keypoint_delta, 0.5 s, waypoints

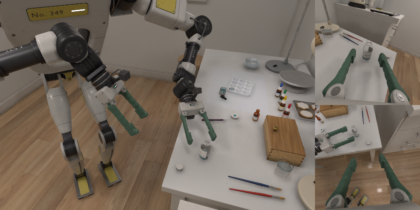R -61 483 566, 59 79 -18, -28 0 -96, 75. L 170 595 609, 20 28 -94, -98 0 -21, 77. Camera 655, 0 59 81, 100 -1 0

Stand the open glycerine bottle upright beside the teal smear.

R500500500 L487406561487554520503554523
